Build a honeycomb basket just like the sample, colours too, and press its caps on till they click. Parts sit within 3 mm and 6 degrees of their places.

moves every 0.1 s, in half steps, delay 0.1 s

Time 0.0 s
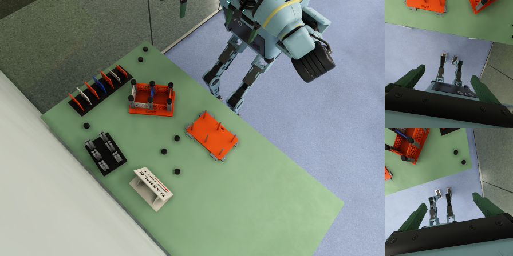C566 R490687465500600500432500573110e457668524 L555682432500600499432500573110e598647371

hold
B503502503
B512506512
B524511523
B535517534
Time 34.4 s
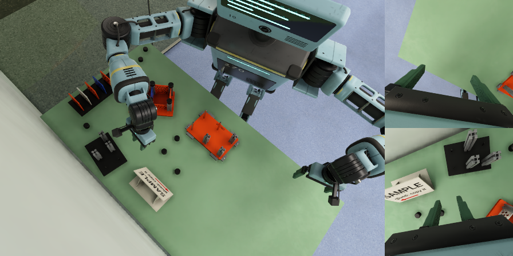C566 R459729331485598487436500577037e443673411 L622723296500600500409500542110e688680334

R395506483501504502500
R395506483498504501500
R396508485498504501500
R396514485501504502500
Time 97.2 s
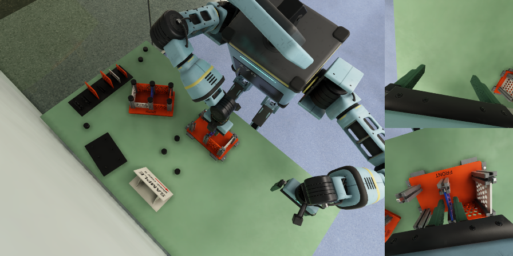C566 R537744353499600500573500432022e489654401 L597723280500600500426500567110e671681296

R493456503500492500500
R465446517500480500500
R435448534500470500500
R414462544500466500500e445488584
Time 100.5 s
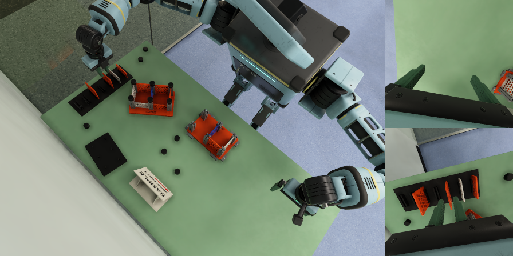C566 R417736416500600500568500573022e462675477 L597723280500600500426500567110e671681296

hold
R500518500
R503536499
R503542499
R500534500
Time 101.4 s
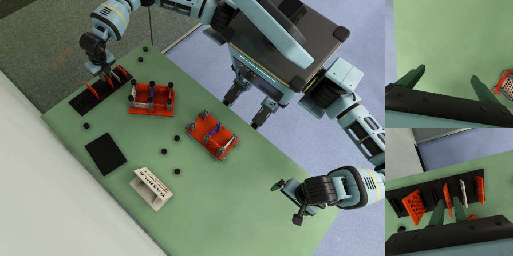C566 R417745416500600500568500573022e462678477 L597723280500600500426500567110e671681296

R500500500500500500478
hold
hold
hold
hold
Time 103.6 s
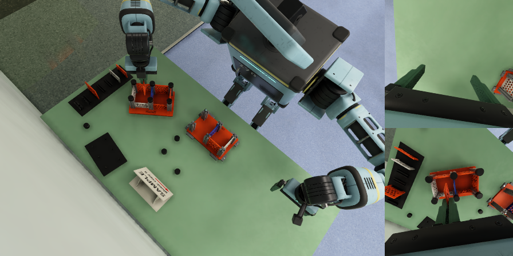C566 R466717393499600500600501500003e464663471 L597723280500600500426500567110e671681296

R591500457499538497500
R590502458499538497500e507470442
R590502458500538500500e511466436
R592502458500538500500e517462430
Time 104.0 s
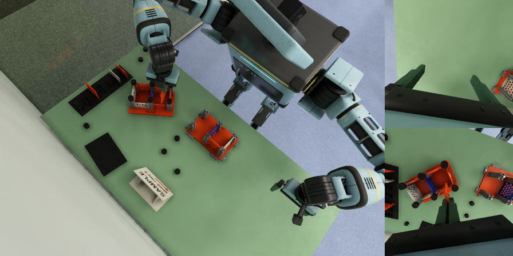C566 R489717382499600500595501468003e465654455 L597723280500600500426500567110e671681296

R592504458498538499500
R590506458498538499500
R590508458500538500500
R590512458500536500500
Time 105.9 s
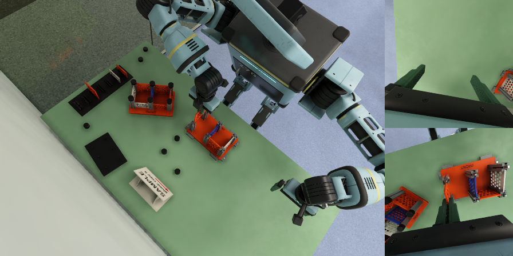C566 R522727367499600499573500432003e477647424 L597723280500600500426500567110e671681296

R502540501
R502554501
R502560501501500498500
R502556501
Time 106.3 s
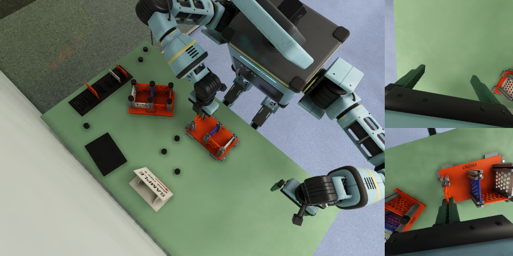C566 R522735367499600499573500432003e476650421 L597723280500600500426500567110e671681296

R501544503e502518482
R502524501
R502508501
hold
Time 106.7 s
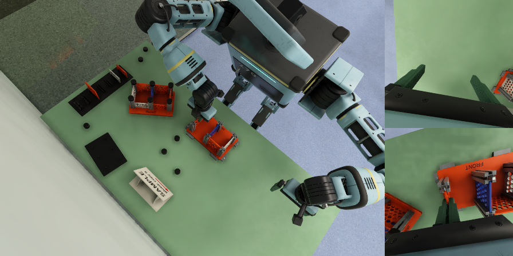C566 R522744367500600500573500432003e476655418 L597723280500600500426500567110e671681296

hold
R502504501500500500519
hold
hold
hold
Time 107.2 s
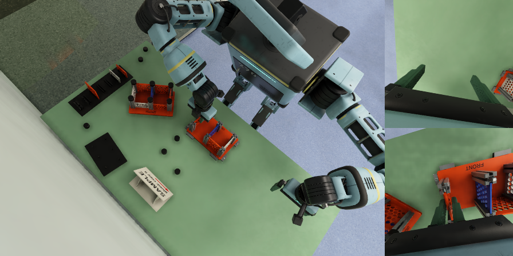C566 R522745367500600500573500432022e476655417 L597723280500600500426500567110e671681296

R500486500
R497466501500496500500
R485452509500488500500
R462446525500474500500
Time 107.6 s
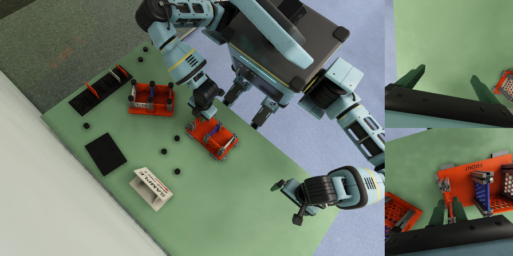C566 R522741367500600500574500433022e476653419 L597723280500600500426500567110e671681296

R442454541500466500500
R429470549500464500500
R424484553500464500500e470512593
R423494555500464500500e474518593
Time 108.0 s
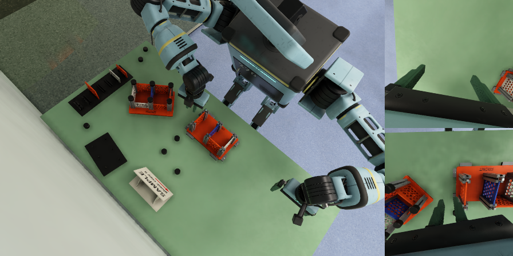C566 R508731377500600500589500454022e468653441 L597723280500600500426500567110e671681296

R423496555500462500500e477528593
R424498553502462501500e476546592
R423502555502464501500e482552589
R422502554502464501500e492544585
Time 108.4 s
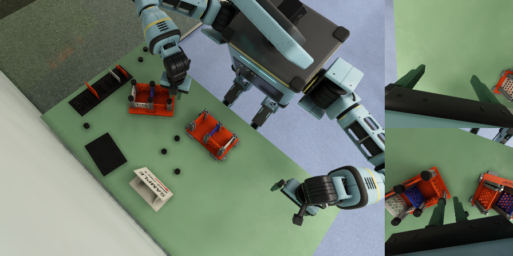C566 R491731389500600500598500481022e463662461 L597723280500600500426500567110e671681296

R422500554500464500500e502532580
R423500555500462500500
R423500555502462501500
R422500554502464501500
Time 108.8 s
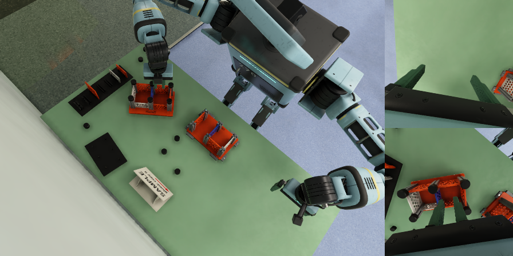C566 R474731401500600499600500509022e464670479 L597723280500600500426500567110e671681296

R423500552500464500500
R423500555500462500500
R423500555502462501500
R423502555502464501500
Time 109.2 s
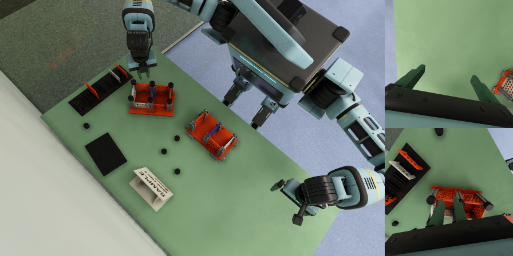C566 R457731413501600500593500537022e467676490 L597723280500600500426500567110e671681296

R423506555502464501500
R424512553500462500500
R428526551500462500500
R436542546502464501500
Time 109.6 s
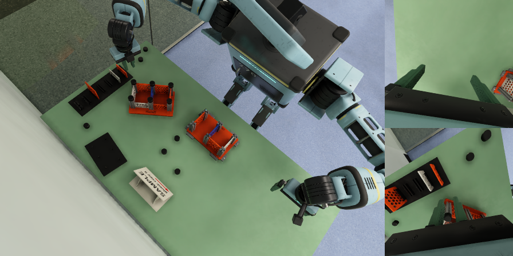C566 R440733425501600500579500561022e469681496 L597723280500600500426500567110e671681296

R451550535502472501500
R473546518500486500500
R490534508499496502500
R497516501
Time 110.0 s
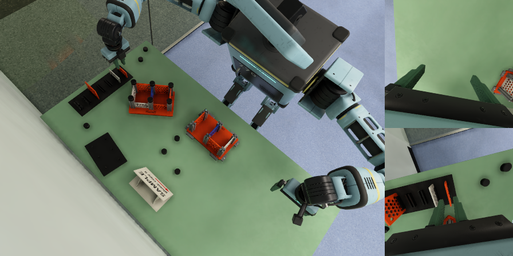C566 R432742431501600500568499573022e470683497 L597723280500600500426500567110e671681296

R500504500
hold
hold
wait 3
R500516500
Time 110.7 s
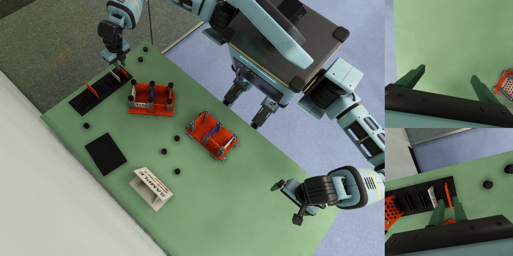C566 R431744431500600500568500573022e470683497 L597723280500600500426500567110e671681296

R498534499
R498538499
R500532500
R502520501
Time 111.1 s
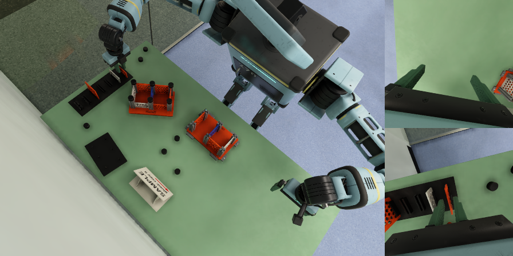C566 R431750431500600500568500573022e469684497 L597723280500600500426500567110e671681296

hold
hold
hold
R500500500500500500478
hold
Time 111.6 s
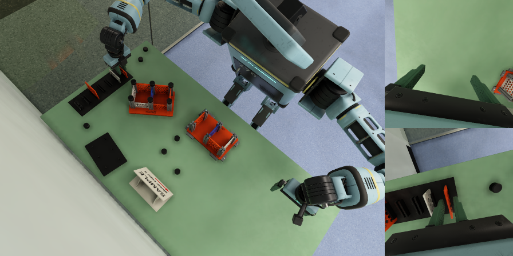C566 R431752431500600500568500573022e469684497 L597723280500600500426500567110e671681296

hold
hold
R500488500
R498468499
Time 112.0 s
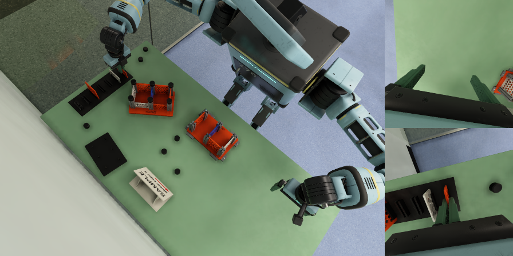C566 R431752431500600500568500573003e469684497 L597723280500600500426500567110e671681296

R506444494
R518420488e504484501
R539416478e502480497
R560430463e498478489
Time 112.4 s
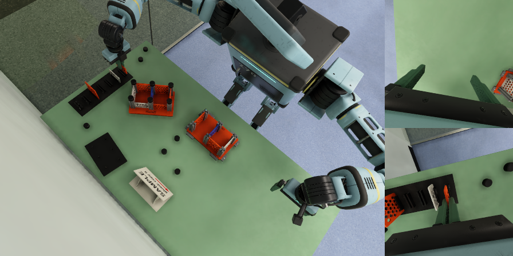C566 R433740430500600500568500573003e470683497 L597723280500600500426500567110e671681296

R576448454
R582460448
R587472447
R588480446
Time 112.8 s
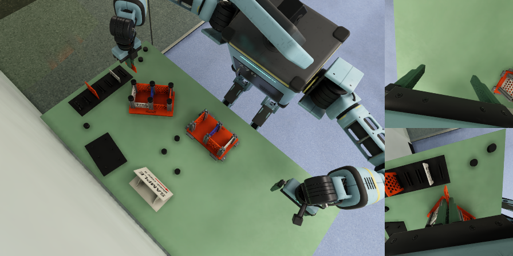C566 R448728421499600500568500573003e469678494 L597723280500600500426500567110e671681296

R590486444e486468460
R592490443
R592492443498500499500
R591496445
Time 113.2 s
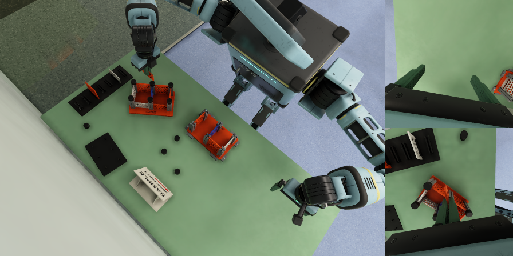C566 R468724409499600501568500573003e465672485 L597723280500600500426500567110e671681296

R591498445e489464426
R592500443e492462418
R592502443e497462410
R592502443
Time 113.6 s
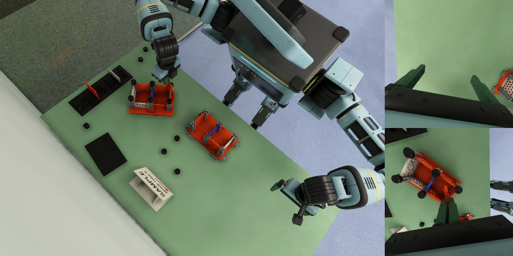C566 R488723396499600500568500573003e463664468 L597723280500600500426500567110e671681296

R591502445
R590504444
R591504442e524474394
R592506443e533472395
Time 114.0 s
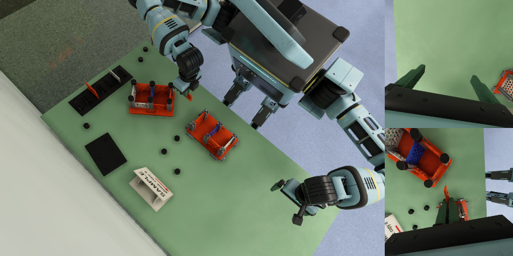C566 R508724384499600500568500573003e465658446 L597723280500600500426500567110e671681296

R591508445e539482397
R588512446e544490400
R576516454e543494416
R553520468
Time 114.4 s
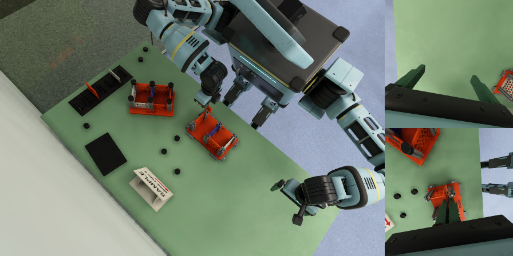C566 R528726372499600501568500573003e474653422 L597723280500600500426500567110e671681296

R529518481
R510510492498500499500
hold
hold
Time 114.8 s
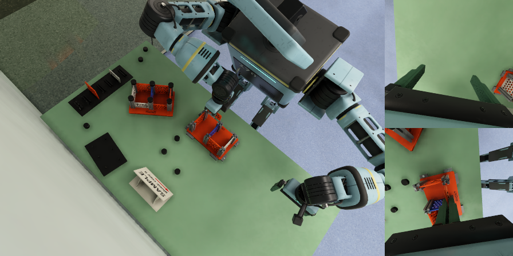C566 R536729367499600500568500573003e479654413 L597723280500600500426500567110e671681296

hold
hold
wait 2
R502514501
R502526501
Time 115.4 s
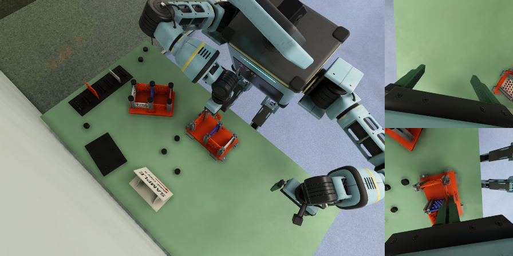C566 R536730367500600500568501573003e478655413 L597723280500600500426500567110e671681296

R499524502
R499518502
R500528500499500502500
R500542500
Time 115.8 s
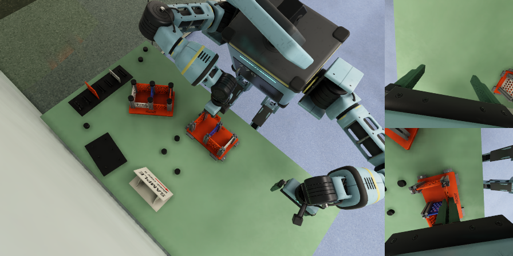C566 R536734368500600500568500573003e478657412 L597723280500600500426500567110e671681296

R500554500
R502560501e503528481
R502554501e505524482
R502542501
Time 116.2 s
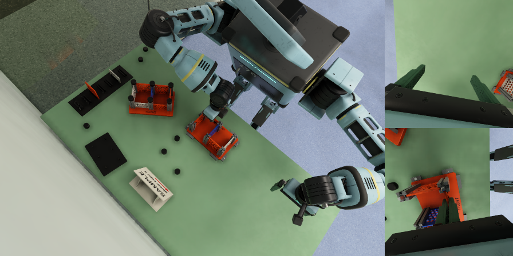C566 R536746367499600500568501573003e478662408 L597723280500600500426500567110e671681296

R500524500
hold
hold
R502502501500500500519
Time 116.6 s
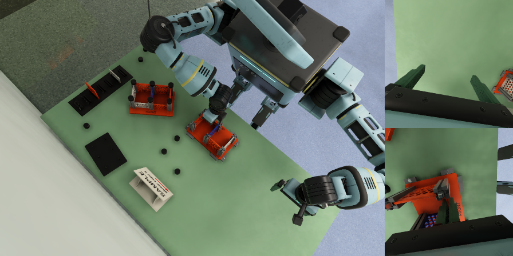C566 R536751367499600500568501573003e479665407 L597723280500600500426500567110e671681296

hold
hold
hold
R498488499
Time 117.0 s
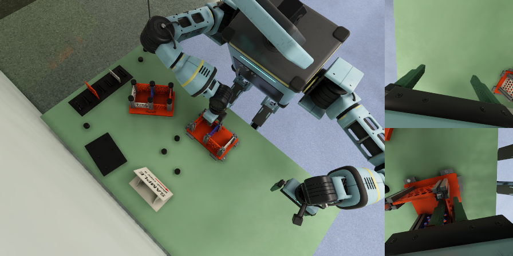C566 R536752368499600500568501573022e479665406 L597723280500600500426500567110e671681296

R498468499
R497442501
R494418501
R475416512e487454549
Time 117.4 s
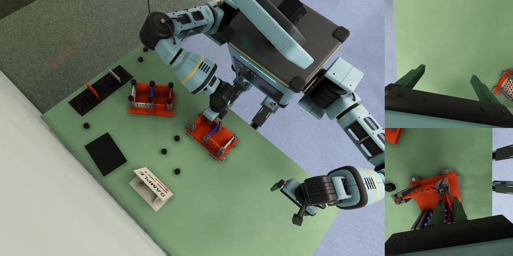C566 R536742368499600499568501573022e478659411 L597723280500600500426500567110e671681296

R442438529e470468574
R418462542e455490595
R407480547e453508601
R405490545e460514601
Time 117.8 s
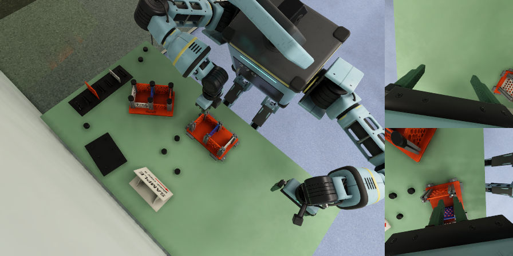C566 R522730374499600499568501573022e469656430 L597723280500600500426500567110e671681296

R405496545e467518601
R407500547e475520601
R406500548
R404500547
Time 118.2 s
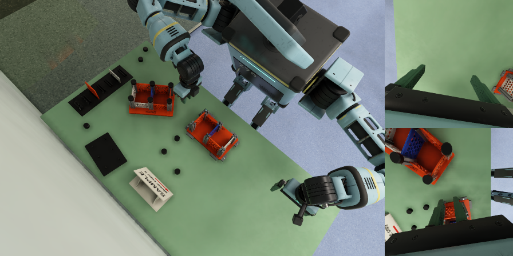C566 R504729383499600499568501573022e464659447 L597723280500600500426500567110e671681296

R405500545
R405502545
R404500547e505526573
R404500547e509518566
